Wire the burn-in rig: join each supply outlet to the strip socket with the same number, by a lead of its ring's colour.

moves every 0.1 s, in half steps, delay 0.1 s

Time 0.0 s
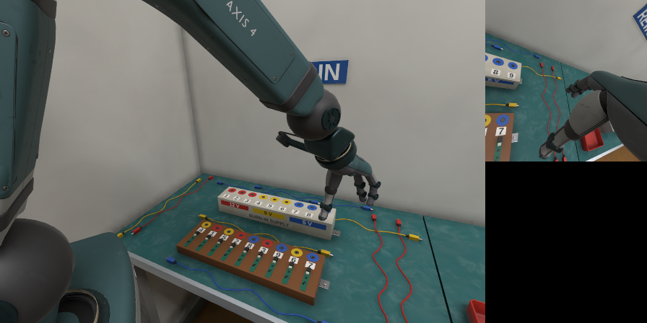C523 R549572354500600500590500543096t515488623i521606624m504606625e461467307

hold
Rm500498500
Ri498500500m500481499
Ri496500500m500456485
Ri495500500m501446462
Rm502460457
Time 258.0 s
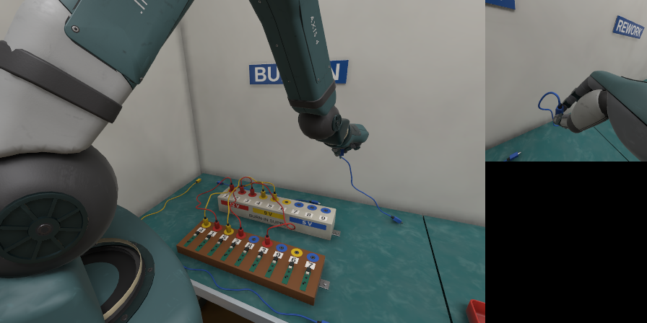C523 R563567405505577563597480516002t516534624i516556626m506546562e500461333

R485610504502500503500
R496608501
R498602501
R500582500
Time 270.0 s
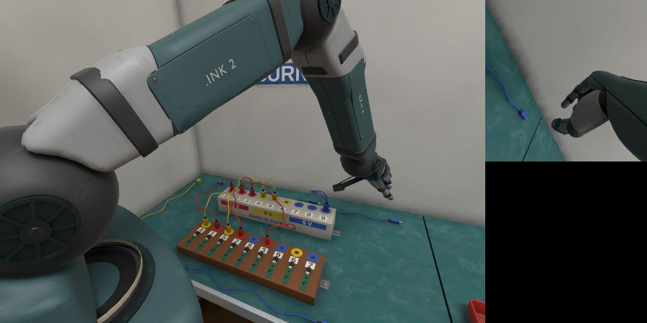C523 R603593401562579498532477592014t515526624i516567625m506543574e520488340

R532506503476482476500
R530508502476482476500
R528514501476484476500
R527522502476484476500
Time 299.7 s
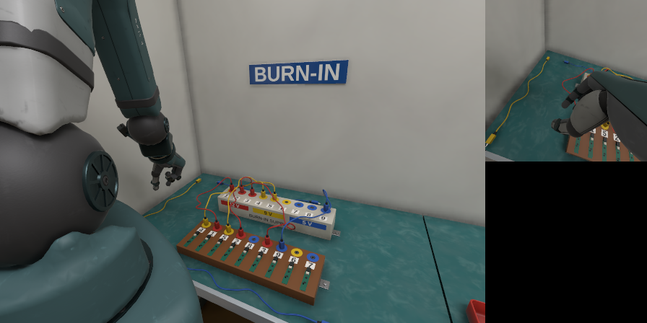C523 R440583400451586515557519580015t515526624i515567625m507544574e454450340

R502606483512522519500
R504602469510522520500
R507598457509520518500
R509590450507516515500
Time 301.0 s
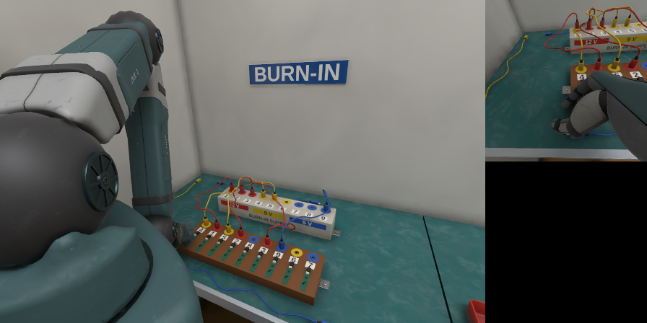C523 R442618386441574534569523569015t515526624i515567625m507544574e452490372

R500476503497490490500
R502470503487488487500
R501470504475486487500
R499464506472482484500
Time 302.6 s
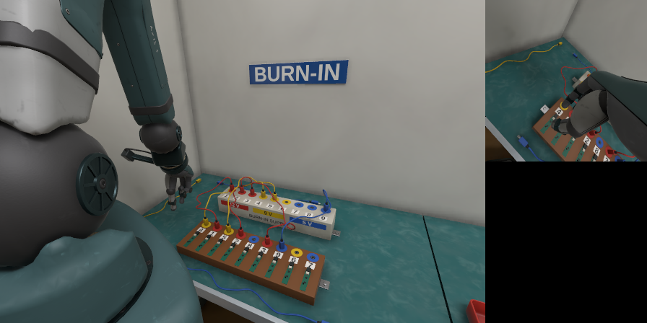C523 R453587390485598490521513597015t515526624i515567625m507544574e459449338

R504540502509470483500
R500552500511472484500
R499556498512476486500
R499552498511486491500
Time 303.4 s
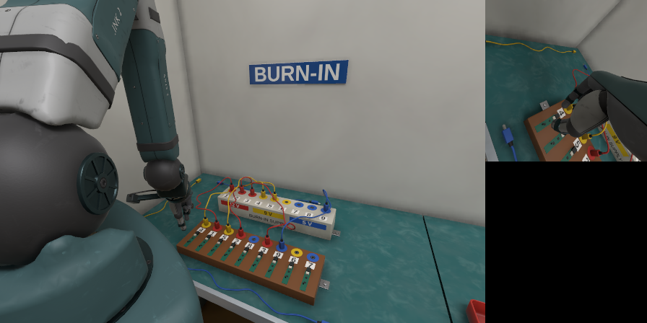C523 R454603390500600500499500600015t515526624i515567625m507544574e458462355

R500500500
R500500500498500501500
R500498500496502501500
R501490502491502502500
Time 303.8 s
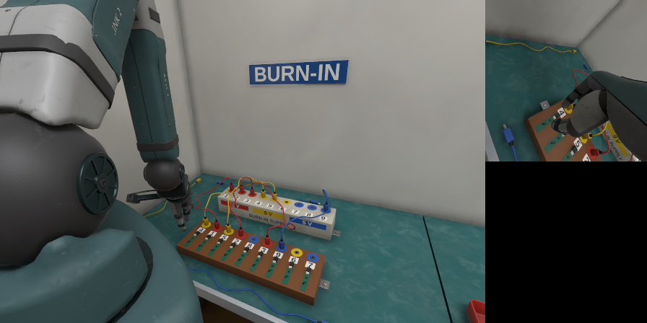C523 R454603390500600499500501600015t515526624i515567625m507544574e458462354

R500470500485506504500
R500448500483512508500
R500424497483520511500
R501408494484524512500
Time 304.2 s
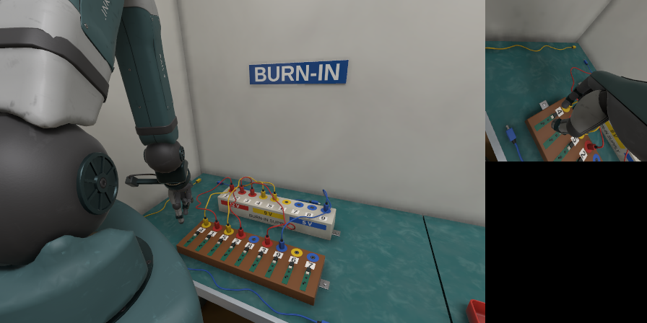C523 R454593389494599488508512599015t515526624i515567625m507544574e458452343

R501396494485526514500
R501394494488528514500
R499392493493528513500
R498394494498528514500
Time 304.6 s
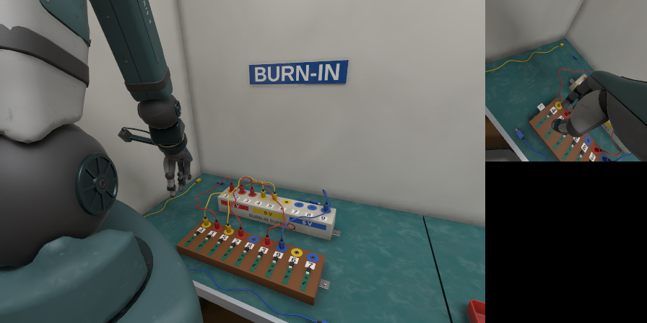C523 R453570388481597483526521594015t515526624i515567625m507544574e459440320

R493404501504526512500
R485420507508522514500
R477450510509516511500
R473480511507510509500
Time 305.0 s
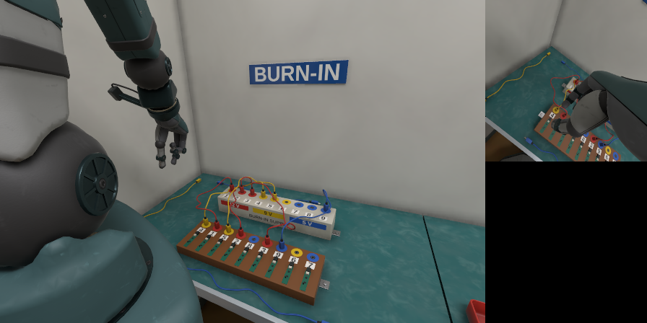C523 R450554389470595492539520590015t515526624i515567625m507544574e458436303

R469504516506506508500
R467520523507508509500
R468548530508512514500
R474574535509518515500
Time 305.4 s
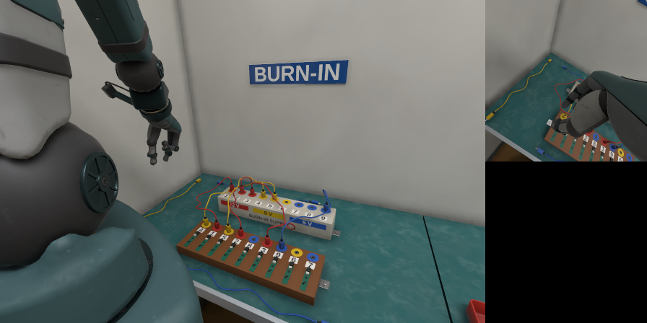C523 R444558394463593499544518588015t515526624i515567625m507544574e457438310

R483592533509520515500
R490600526511520517500
R494604515511522517500
R499606506512522519500
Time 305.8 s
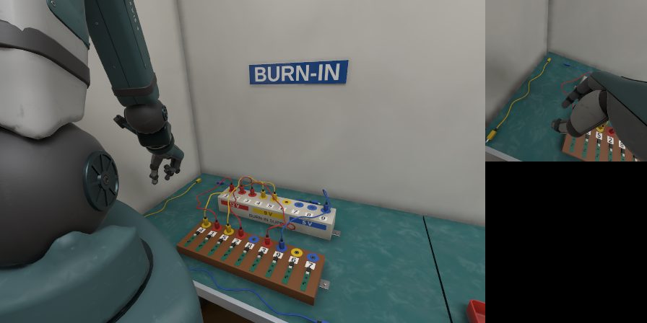C523 R440578400453588511554519582015t515526624i515567625m507544574e455447335

R501606494512522519500
R502606483510522520500
R504602469509522518500
R507598459509520518500
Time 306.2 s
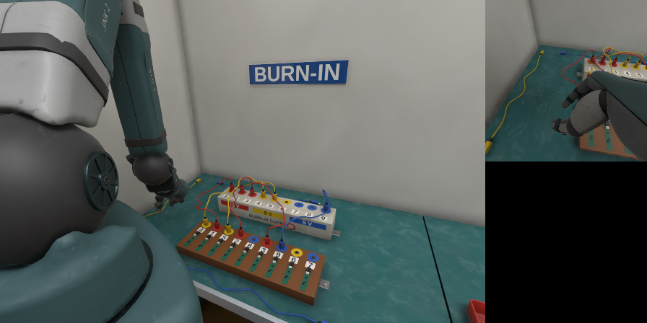C523 R440600397445579526564521574015t515526624i515567625m507544574e453466358

R509590450508516514500
R510576447505510509500
R508554455504506505500
R505534468
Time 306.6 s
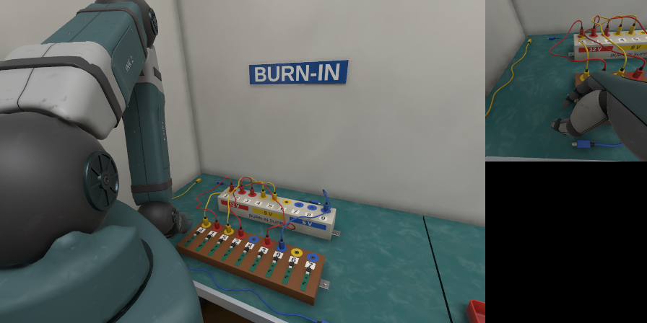C523 R441616388441574534568523569015t515526624i515567625m507544574e452487371

R505516484
R501506494
hold
hold
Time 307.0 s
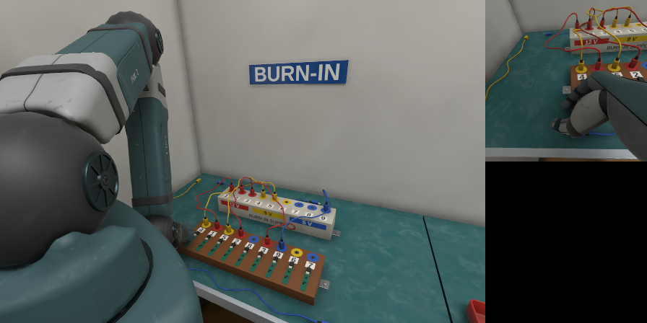C523 R442618385441573534569523569015t515526624i515567625m507544574e452491372

R501486502499496496500
R502474503497490490500
R502470503485488487500
R501472504475486487500
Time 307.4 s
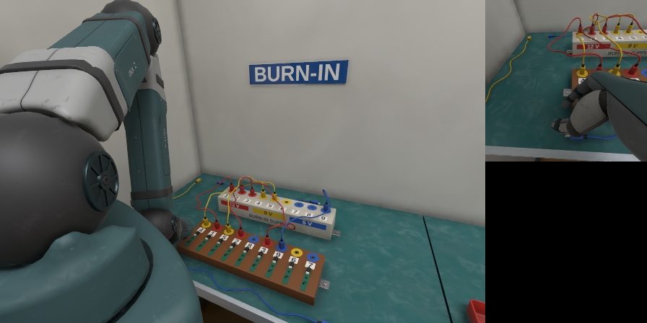C523 R442614386444578527566522572015t515526624i515567625m507544574e453483369

R501464507473482485500
R501456507477478483500
R502448506481474482500
R502446503487472483500
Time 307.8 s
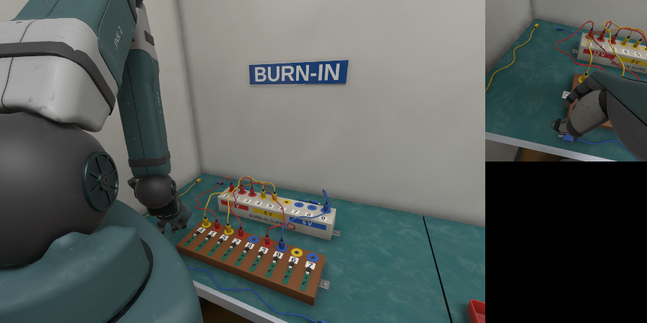C523 R443606386452587506558527577015t515526624i515567625m507544574e454465357

R504444505491470482500
R506444505495468481500
R513444507498468481500
R523448510501470482500
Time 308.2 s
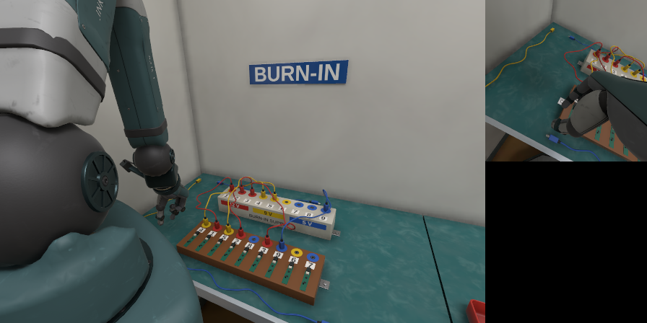C523 R445594387464593492543524587015t515526624i515567625m507544574e455453344

R533454513504470479500
R537462515507472479500
R531480511507472479500
R523502507508470481500
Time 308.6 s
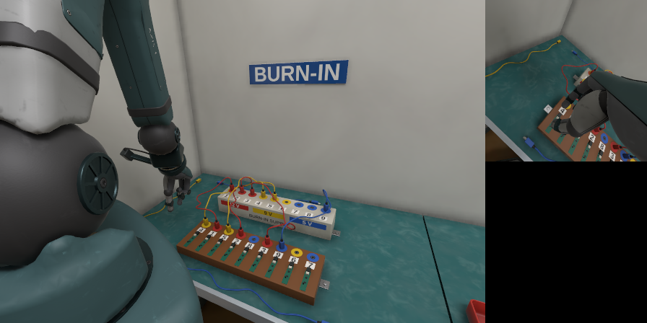C523 R452586389480598490526515595015t515526624i515567625m507544574e458448337

R511524504508470481500
R504540502509470483500
R500552500511472484500
R499556498512476486500
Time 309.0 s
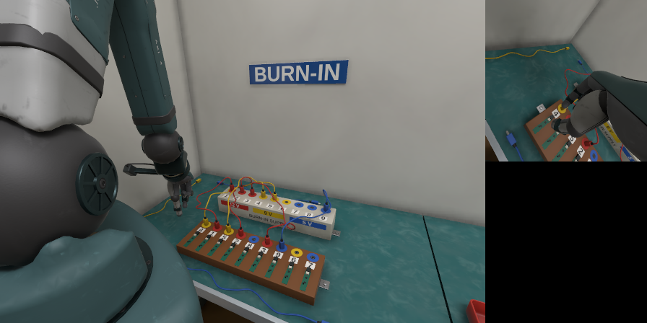C523 R454594390496600494506506600015t515526624i515567625m507544574e458454345

R499552498511486491500
R499542498508494497500
R499524498504498499500
R500508497503500500500
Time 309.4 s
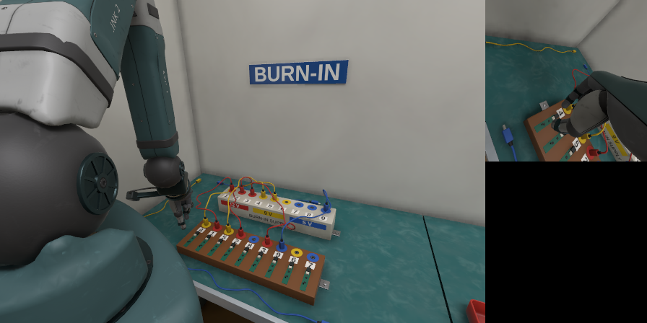C523 R454603390500600500499500600015t515526624i515567625m507544574e458462354

hold
R500500500
hold
R500498500496500501500
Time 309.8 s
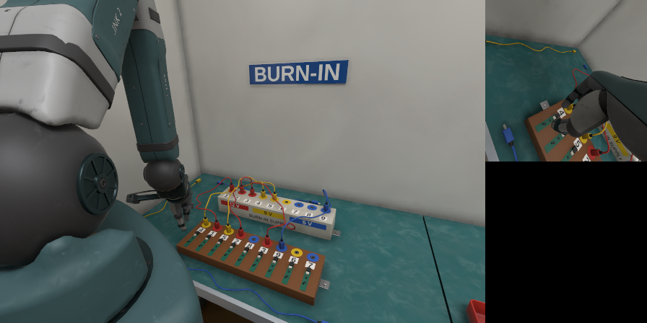C523 R454603390500600500500500600015t515526624i515567625m507544574e458462355

R500492500490502500500
R500474500486506505500
R500452500485512507500
R500428497483518511500
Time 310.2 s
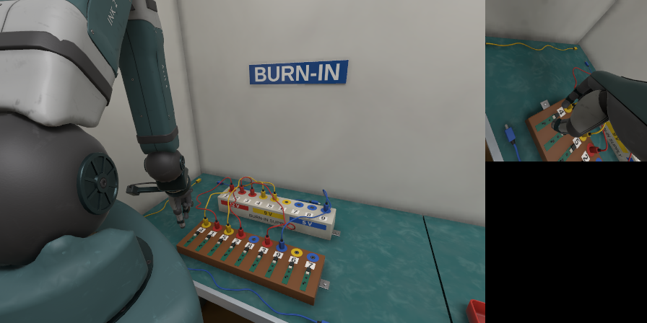C523 R454598390497600492504508600015t515526624i515567625m507544574e458456348

R502408496483522513500
R501398494485526514500
R501394494488528514500
R499392493493528513500
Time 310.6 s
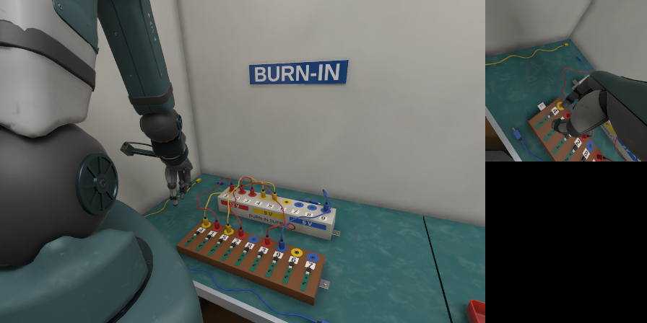C523 R453577388485597483521520596015t515526624i515567625m507544574e459443327

R498392494497528512500
R494402499503526513500
R488416507508524514500
R479446512509516511500
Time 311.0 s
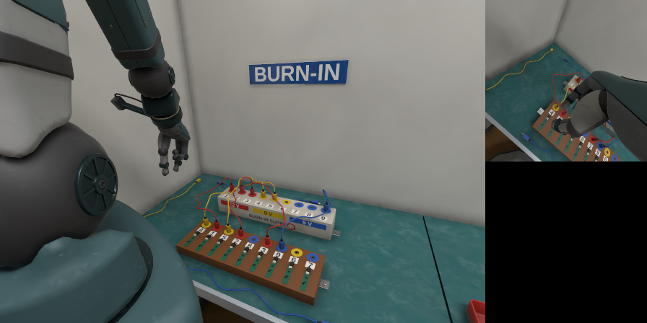C523 R452556388473596489537521591015t515526624i515567625m507544574e458437306

R473476514507510509500
R468502517507508509500
R466518521507508509500
R468546527507512512500
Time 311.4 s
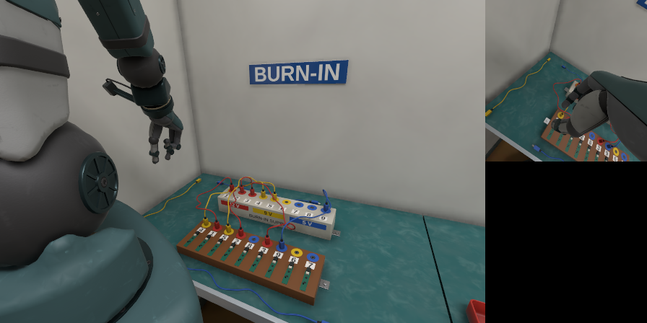C523 R445555392465594496542519589015t515526624i515567625m507544574e458437306

R475572532509516515500
R483592533511520517500
R490600526511522517500
R494604515511522517500
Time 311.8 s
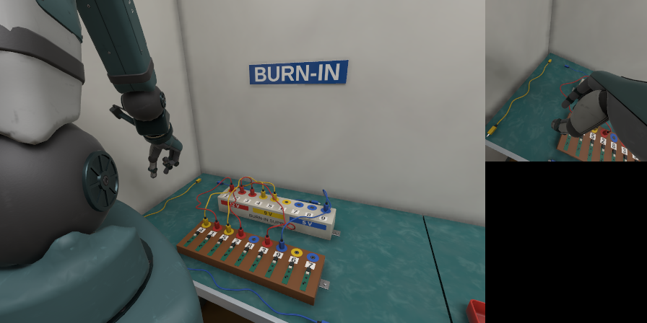C523 R441572399455589508551518584015t515526624i515567625m507544574e455443328

R496606505511522517500
R499608496512522519500
R502608483512522519500
R505604471509522518500
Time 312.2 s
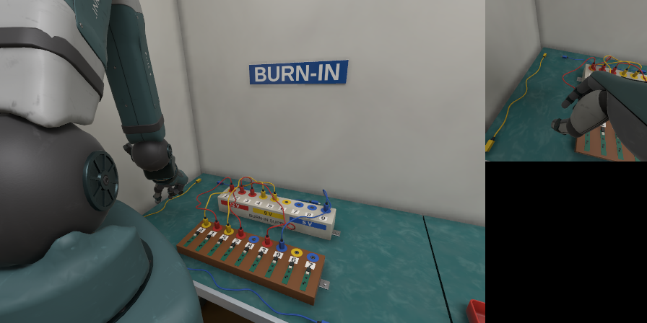C523 R440594399447582522562520576015t515526624i515567625m507544574e453460352

R507600459509520518500
R509590450508516514500
R508576445506512511500
R508554455
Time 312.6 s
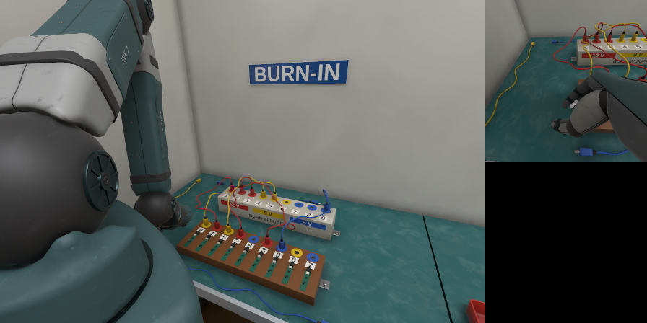C523 R441613390441574533568523570015t515526624i515567625m507544574e452483369

R507534467
R505516484
hold
hold
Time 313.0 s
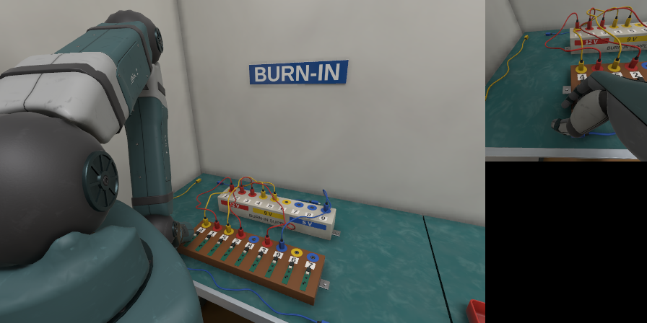C523 R442618385441574534569523569015t515526624i515567625m507544574e452490372

R500500500
R500498500
R501488502499496496500
R501476502497490490500
R502472503487488487500
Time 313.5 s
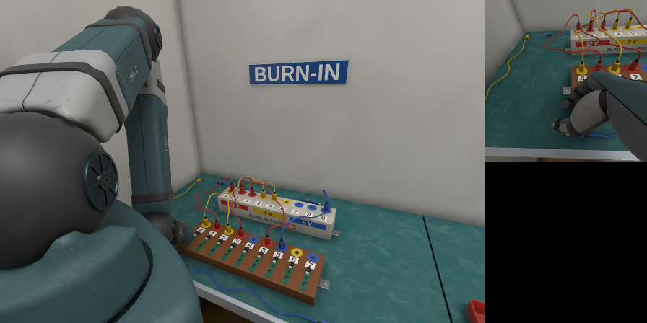C523 R442615386443576531567521571015t515526624i515567625m507544574e452486370

R501470504475486487500
R499464506473482485500
R499456506477478483500
R502450506481474482500
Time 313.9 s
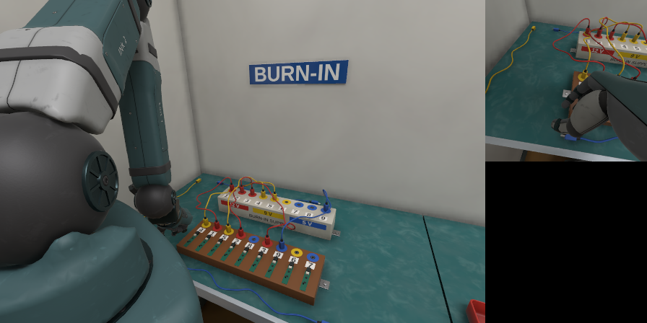C523 R442608386449585511561527575015t515526624i515567625m507544574e453469360

R502444506485472481500
R504444505491470482500
R506444505494468482500
R513446507498468481500
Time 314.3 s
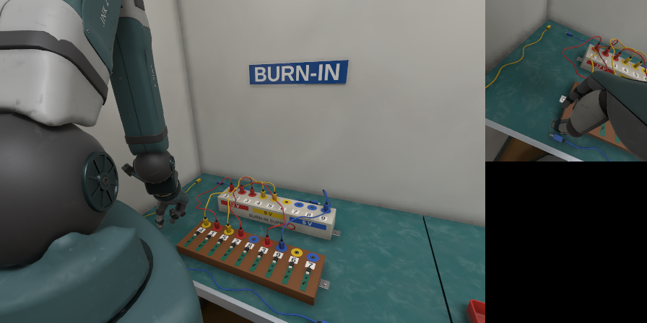C523 R444597386461592494547525585015t515526624i515567625m507544574e455456348

R523448510501470482500
R533452513505472481500
R537460515507472479500
R531482511507470479500
